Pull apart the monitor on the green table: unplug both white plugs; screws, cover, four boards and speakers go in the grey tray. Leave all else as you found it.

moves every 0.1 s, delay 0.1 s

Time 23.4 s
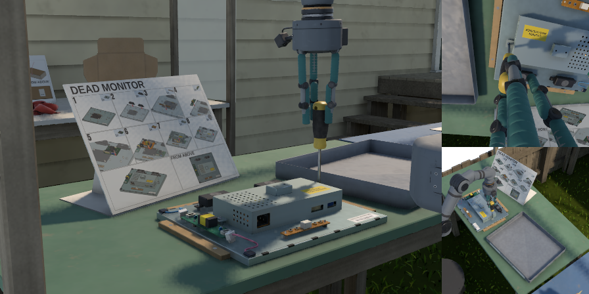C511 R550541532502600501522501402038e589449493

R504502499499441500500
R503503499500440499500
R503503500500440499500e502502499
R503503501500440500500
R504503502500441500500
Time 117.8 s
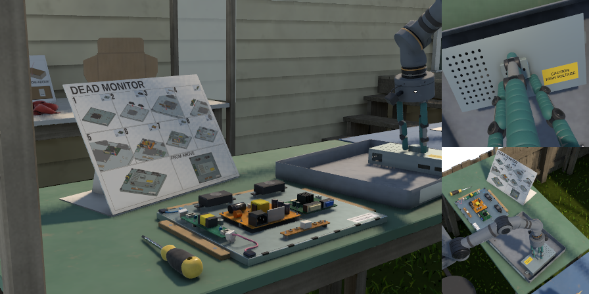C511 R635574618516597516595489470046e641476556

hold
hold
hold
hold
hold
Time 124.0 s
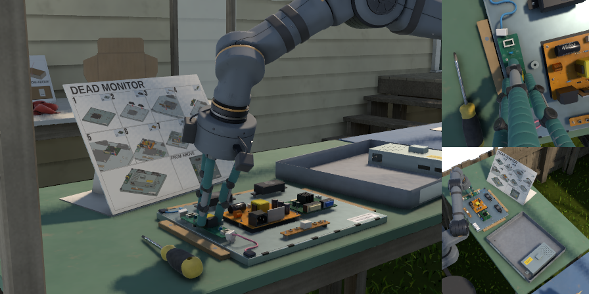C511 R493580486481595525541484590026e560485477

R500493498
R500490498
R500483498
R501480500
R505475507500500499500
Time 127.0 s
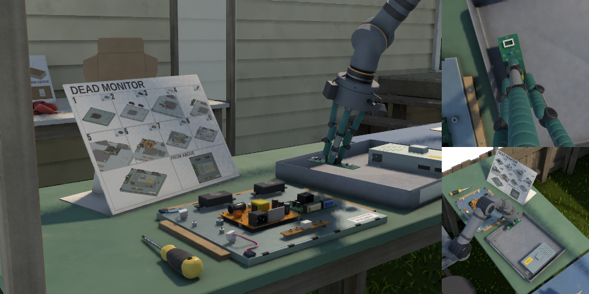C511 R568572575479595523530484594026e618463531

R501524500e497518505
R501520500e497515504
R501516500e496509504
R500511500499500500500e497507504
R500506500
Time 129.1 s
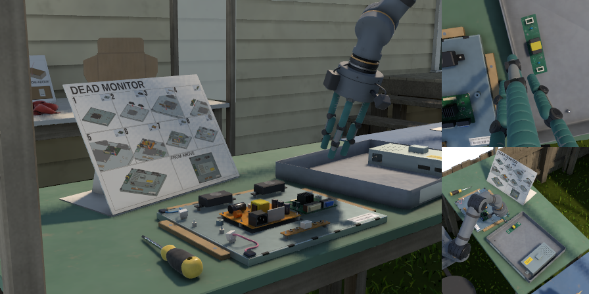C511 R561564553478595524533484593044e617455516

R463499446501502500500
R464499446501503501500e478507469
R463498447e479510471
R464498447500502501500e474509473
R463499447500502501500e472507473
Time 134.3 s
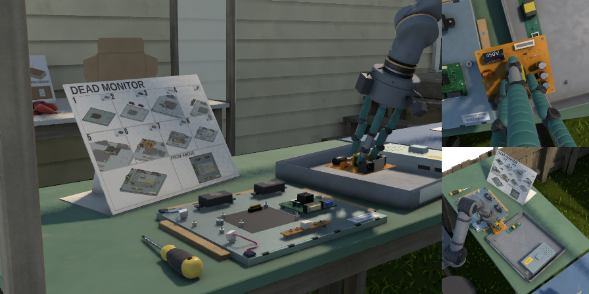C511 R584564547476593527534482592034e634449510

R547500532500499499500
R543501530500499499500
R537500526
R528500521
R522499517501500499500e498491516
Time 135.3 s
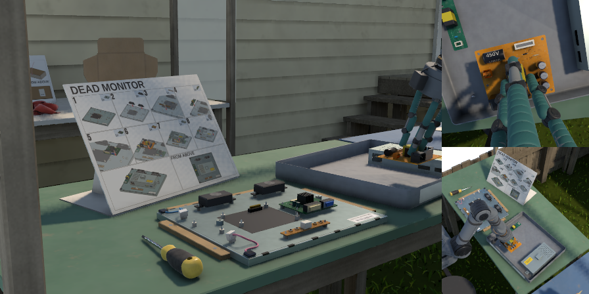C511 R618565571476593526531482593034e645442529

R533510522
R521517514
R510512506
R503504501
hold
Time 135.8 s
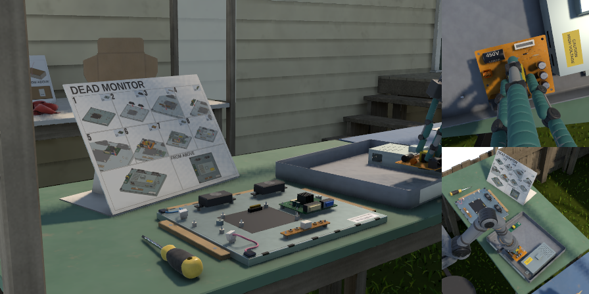C511 R628570578476594526531482593034e651447536

hold
R499511500500499501500
R498521500
R499524500
R499521499e501520509
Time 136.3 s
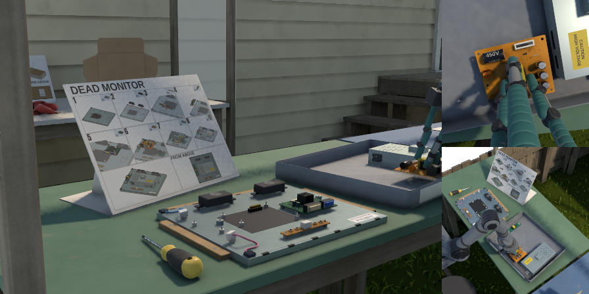C511 R627578579475593526530482594034e651452541

R499515499e501515505
R500509499e500509504
R500505500e500506503
R499503500499500501513e502503501
Re501501501
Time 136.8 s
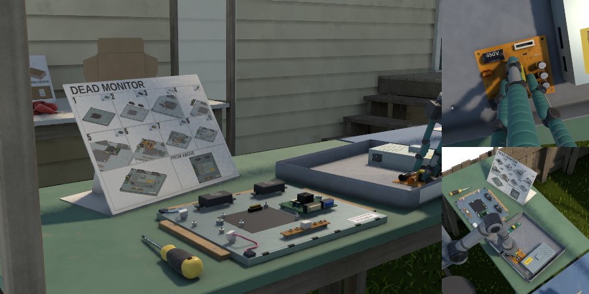C511 R627583578475593525530483594035e652457543

hold
R500500500
hold
hold
R504485496
R507470491
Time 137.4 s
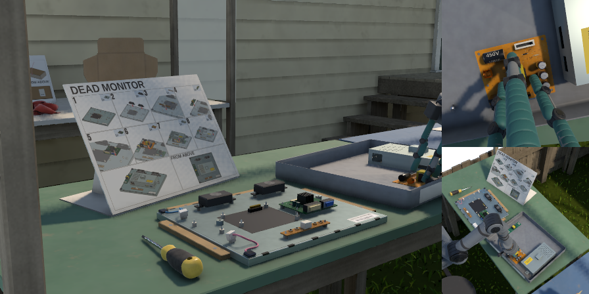C511 R627583578474593525530483594047e652455542

R506465487
R502466485
R492472482498500500500
R472483474496501500500
R454493467495502500494e470491482
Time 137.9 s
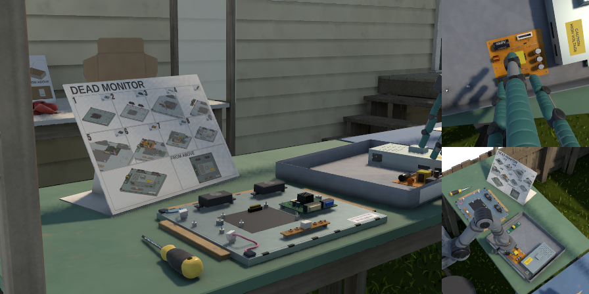C511 R627565570474593524531484594047e650441527

R446498465494501501500e469496485
R447499464494501501500e468498486
R448500465494501501500e466499487
R446500465494501502500e464499488
R446500466494501502500e461499488
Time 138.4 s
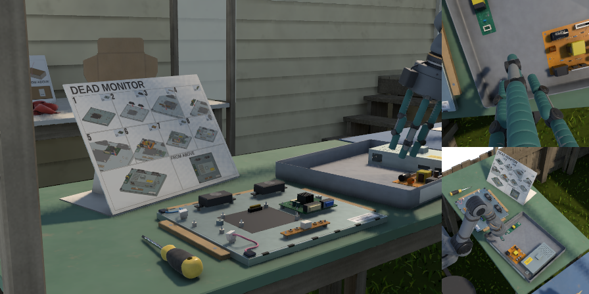C511 R599564551474595515533494594041e632439519

R446499466494501502500e458498487
R447498466494501502500e456498484
R447498466494501501500e457499482
R446498465494501501500e459501480
R447500466495501502500e459503481
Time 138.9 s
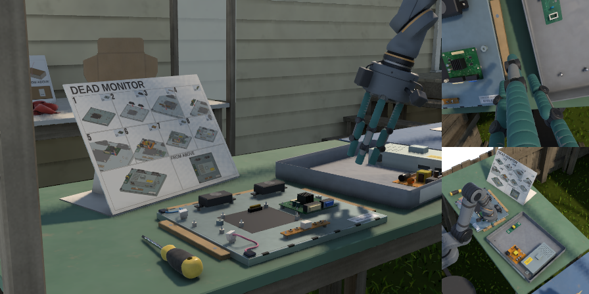C511 R569563532472596505535505593041e608439510

R448505468495501502500e461507486
R454511474496501501500
R468517484497501501500
R482517494
R494509500
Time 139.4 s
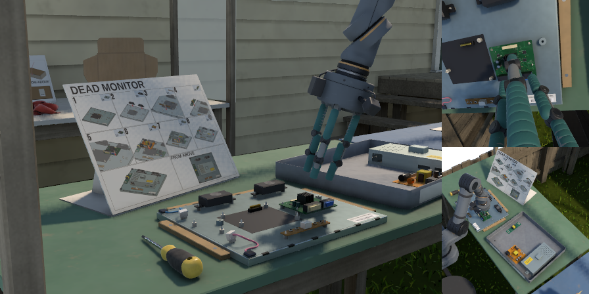C511 R547570518471596499537512592041e590446507

hold
hold
R500499500
R499503500
R497511500
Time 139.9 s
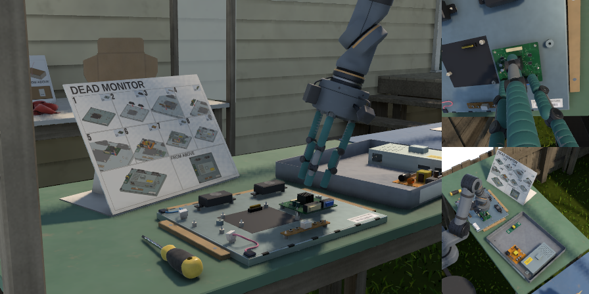C511 R546571518470595499537513592041e590447508

R495516500
R495516500
R496511500500500500500
R499506500
R499502500500500500500
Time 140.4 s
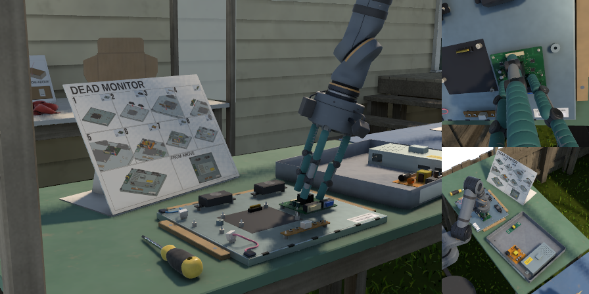C511 R544578518471596499537512592041e588453510

hold
hold
hold
R501500500500500500478
hold
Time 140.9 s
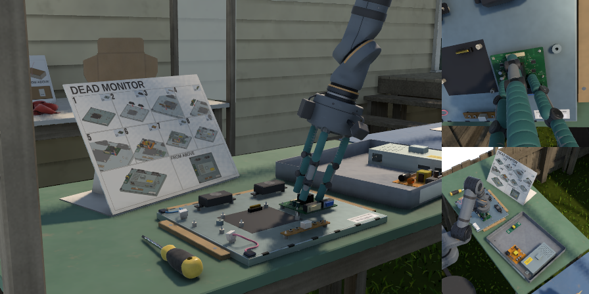C511 R544578518471596499537512592040e588453510

R500500500
hold
hold
hold
hold
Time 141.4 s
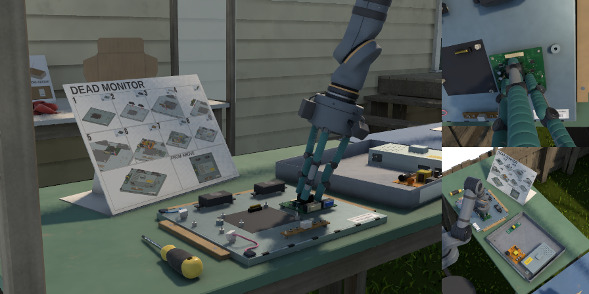C511 R544578518471596499537512592030e588453510

hold
hold
hold
R499498500
R499495500
R499493499
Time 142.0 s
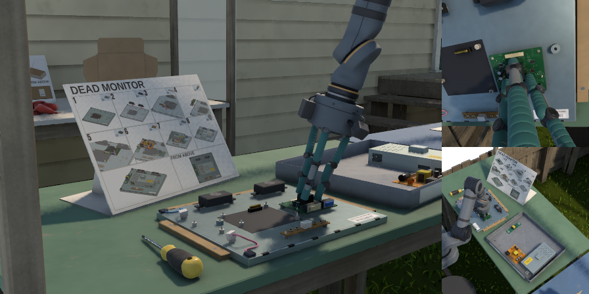C511 R544578518471596499537512592029e587452510

R499493500
R498488500
R499483501
R504478505500501500500
R509474510500503500500
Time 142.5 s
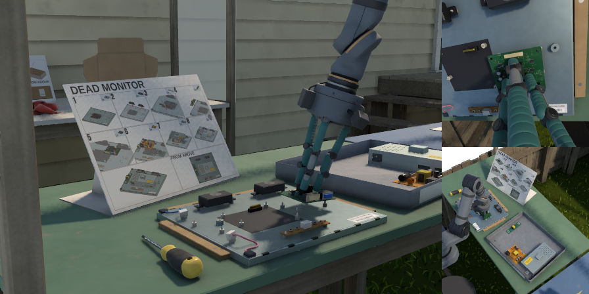C511 R544571518470595498537513592029e589446507

R517477521500505499500
R529489537501509499500
R536498550500511499500
R539501555500512500500
R540501554500512500500
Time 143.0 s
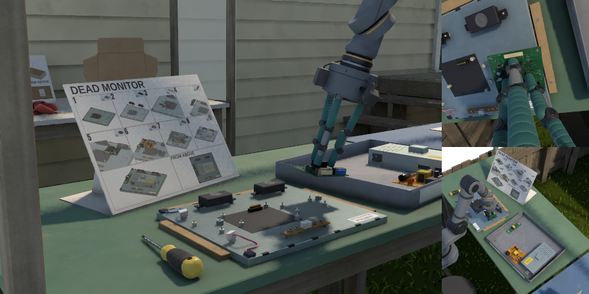C511 R557563537471596502550513586029e601442514

R538500552501512500500
R538500553501512499500
R539501554500512499500
R539501553500511500500
R538500552501511500500
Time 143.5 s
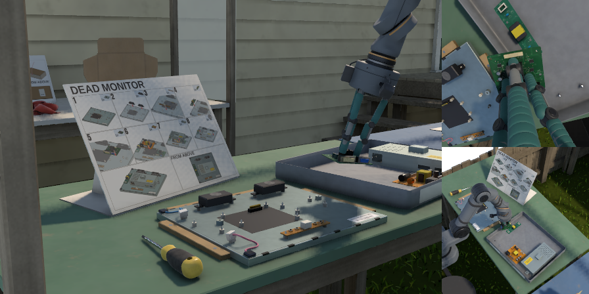C511 R578564566472596508567513573029e614446529

R538499553501512500500
R538500553501512500500
R537501552501512500500
R537501552501512500500
R532506544501510500500
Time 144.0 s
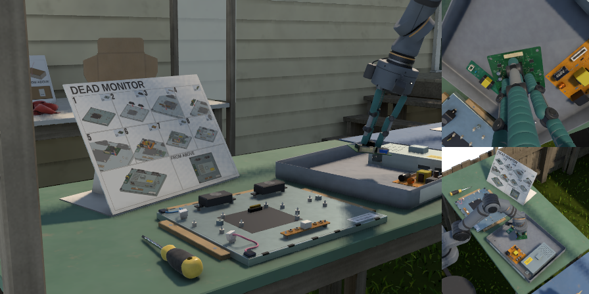C511 R599564595475596514582513556029e626454543

R521515529502506500500
R510517515502503500500
R502509505
hold
hold
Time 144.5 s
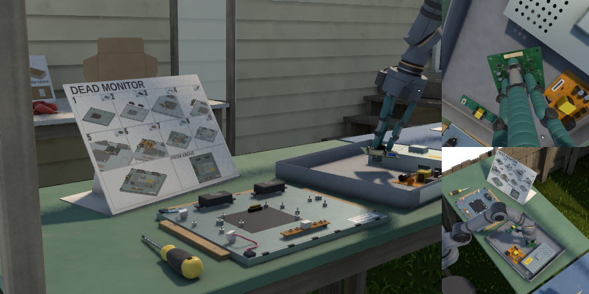C511 R607570606476596517586513549029e630460550

hold
R499511500
R499522499
R498525500500501499500
R499521500
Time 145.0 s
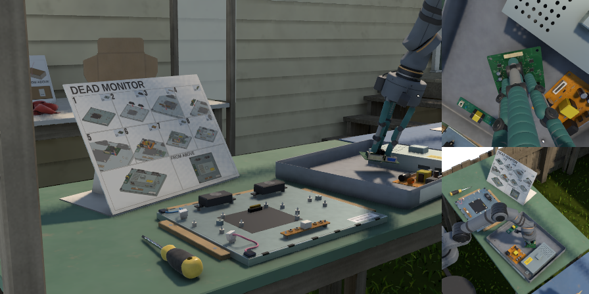C511 R607576606476596517586513549029e629464552

R499516499
R500511499
R500506499
R500506499500500501514
hold
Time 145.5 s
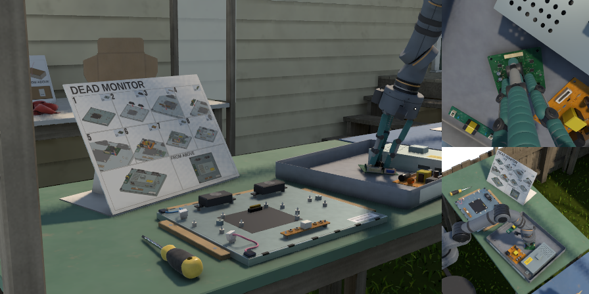C511 R606582606478596517587511549029e628467554

hold
hold
hold
hold
hold
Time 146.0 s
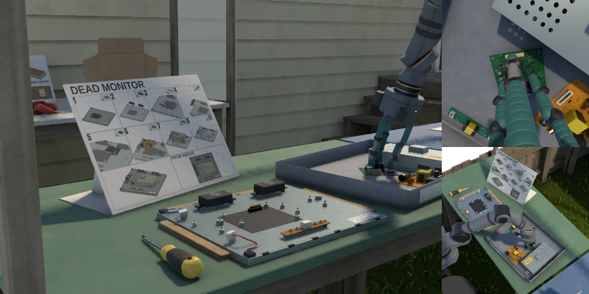C511 R606583606477596517587512548043e628467555

R504485497
R508468493
R508457487500499500500
R504457480501498500500
R490471466503496499500
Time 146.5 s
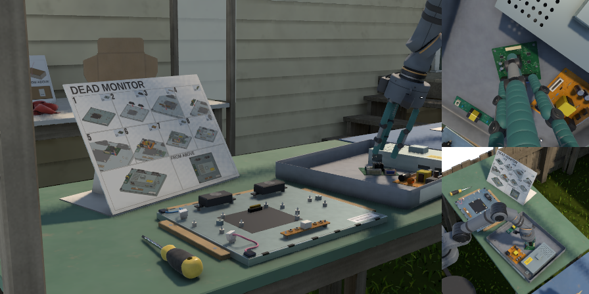C511 R609569602476595518586512549043e631454545

R476488453504494499488
R470497449504493499500
R472500452504493499500
R476501456504493499500
R478502459503493499500
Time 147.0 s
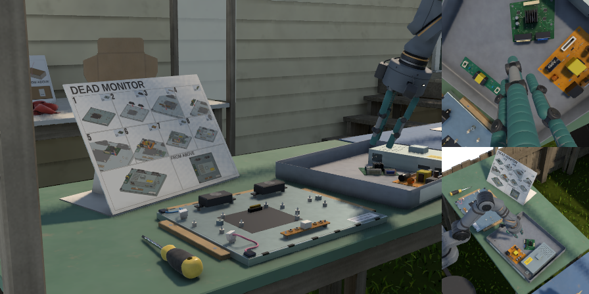C511 R596563578475594524580506559031e622443527

R479503460503494499500
R477503459503494498500
R476502458504494498500
R476501456504494498500
R474501451503493498500
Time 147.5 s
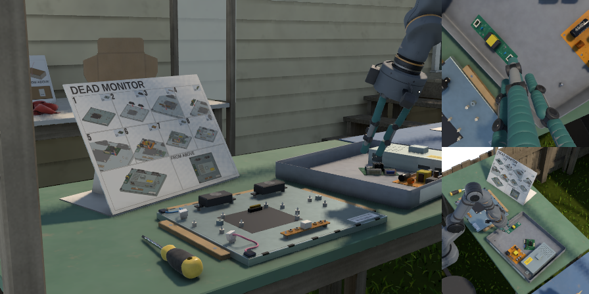C511 R584563556474592528573500568031e608441507

R470501447503493497500
R468501445503492496500
R468500444502492496500
R468500444500492495500
R469501445499492495500
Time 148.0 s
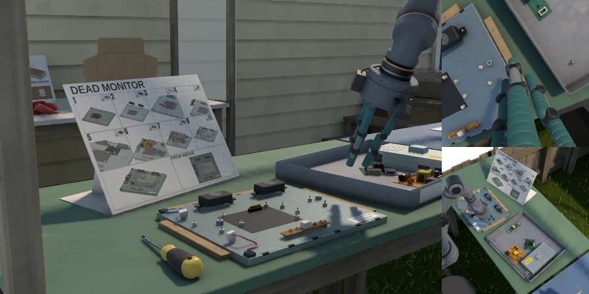C511 R568563526474592529563493577031e597442479

R468501445499492495500
R469501444499492494500
R468501443499492494500
R468502445499492495500
R468506447499492495500
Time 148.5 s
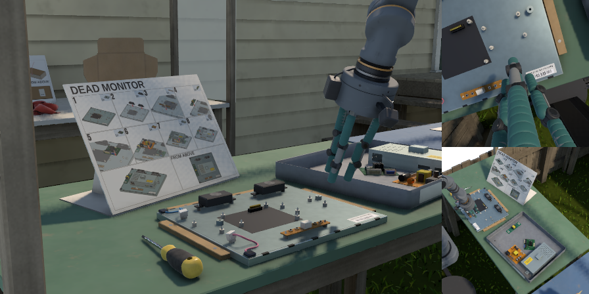C511 R551564496480595525550488586031e589444456

R470511453499493496500e477508478
R479519472499495497500e477513491
R488523490
R495515499
R499504500
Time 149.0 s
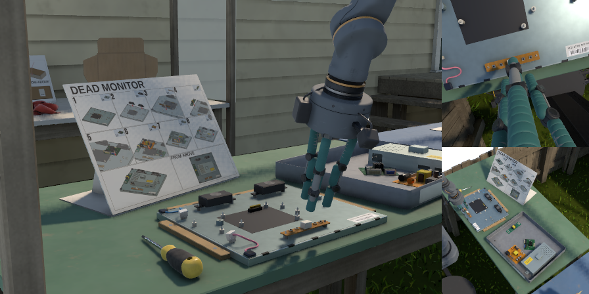C511 R540572479485596522541486590031e579451450

hold
hold
hold
hold
hold
Re495496505
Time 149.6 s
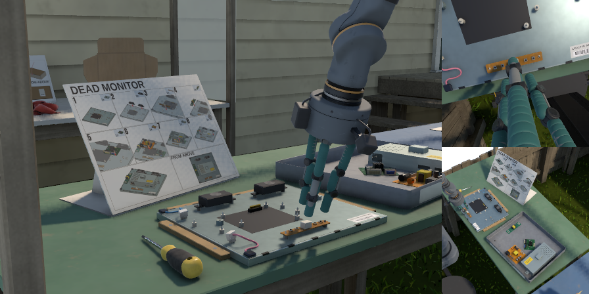C511 R540572479484596522541486590031e579450450

hold
Re494496506
R500500500
R499502501e493498507
R498510503500499500500e490507507
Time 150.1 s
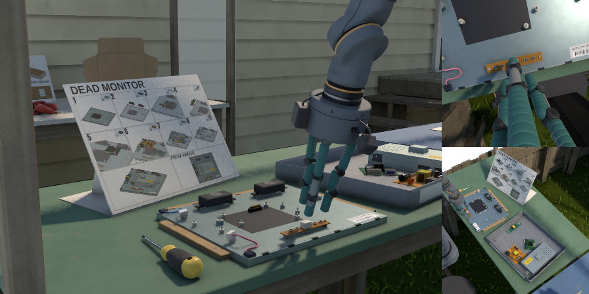C511 R540572479484596522541486590031e576449453

R497517505
R497517505
R497513503500500501500
R498508502
hold
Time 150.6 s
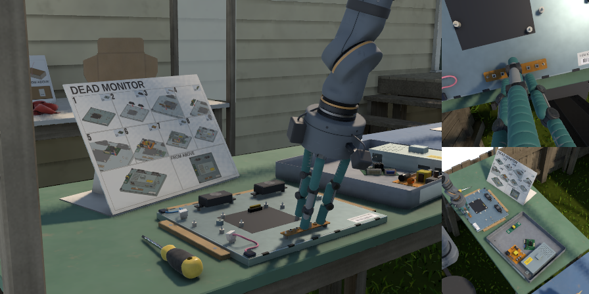C511 R538580481484596522540487591031e573455455

R500500501
hold
hold
R499500500500500500478
hold
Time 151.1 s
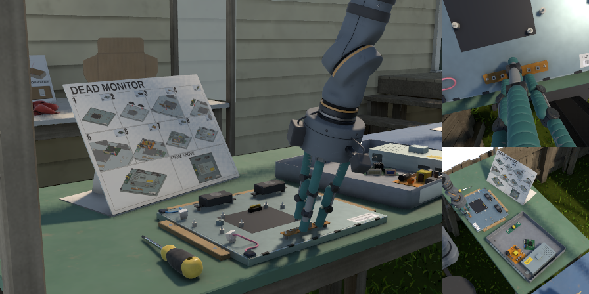C511 R538580482483596522540486590030e573456455

R500500500
hold
hold
hold
hold
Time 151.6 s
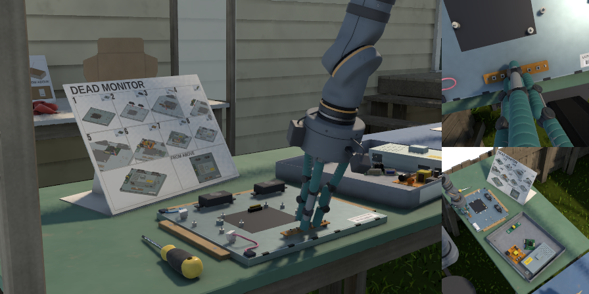C511 R538581482483596522540487590019e573456455

hold
hold
hold
R500497500
R500495500
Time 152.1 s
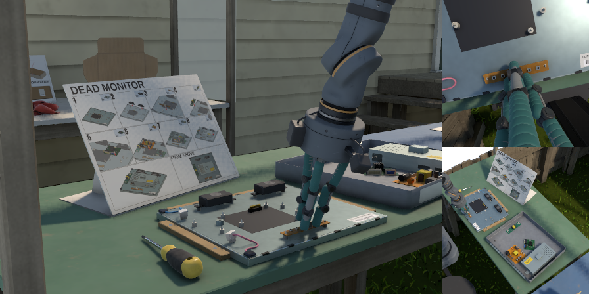C511 R538580482483596522540486590018e573455455

R500495500
R500494499
R501491500
R501485501
R503476504
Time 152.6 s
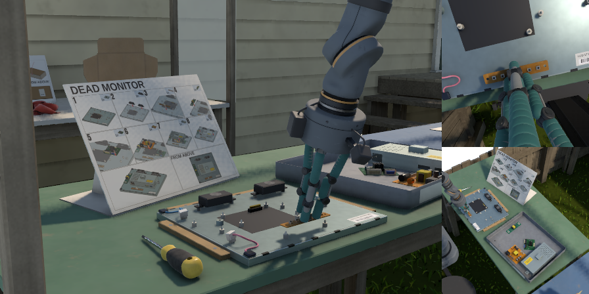C511 R538575482483596522541486590019e575450455

R508470510
R521479525499498499500
R533492540
R537499547499498500500
R538501547500498500500
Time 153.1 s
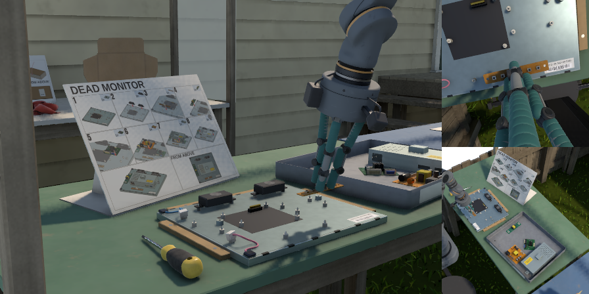C511 R550566497482596521538487592019e585441467

R537501546501498499500
R537500546501498499500
R537501547
R538501547500499499500
R538501547500498499500
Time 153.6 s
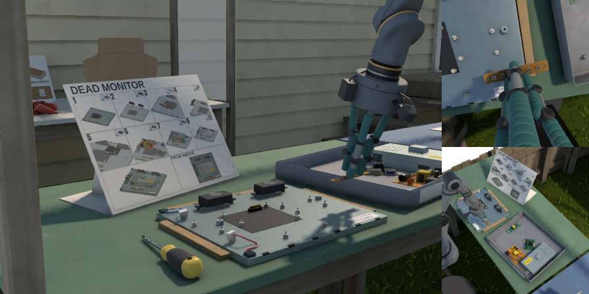C511 R571566523482596520534487593019e595441487

R536500547501498500500
R537500547501498500500
R537500546
R536501546500498500500
R533504543
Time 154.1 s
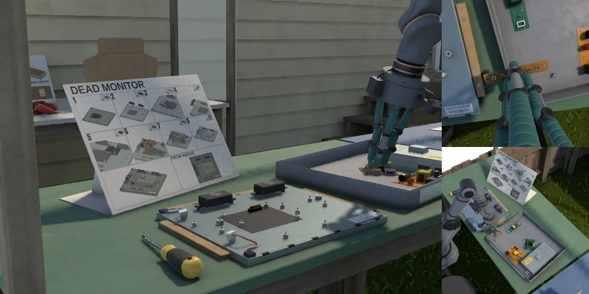C511 R590567549482596520530486594019e610441511

R524511530500499501500
R513516516
R504511506
hold
hold
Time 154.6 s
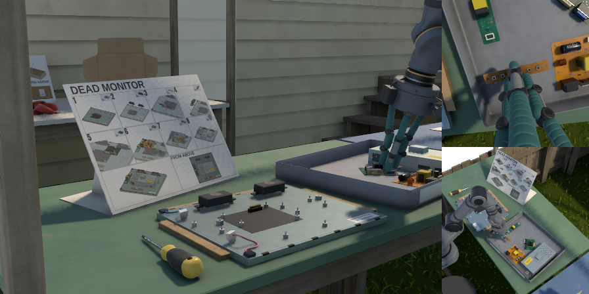C511 R597572557481596520529487595019e614446521

hold
R500511500e496512498
R500522499e495521502
R501524498e496522502
R502521500
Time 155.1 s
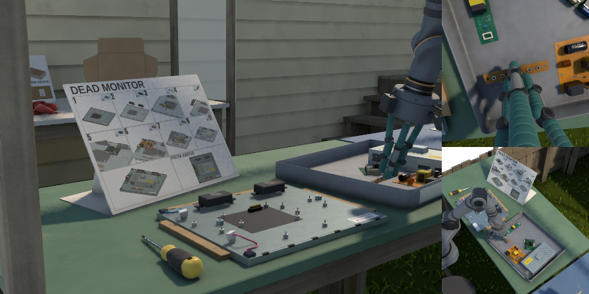C511 R597580557480596519529487595019e613453522

R502516500
R501512499500501499500
R500506499
R499502500500500499513
R500501501
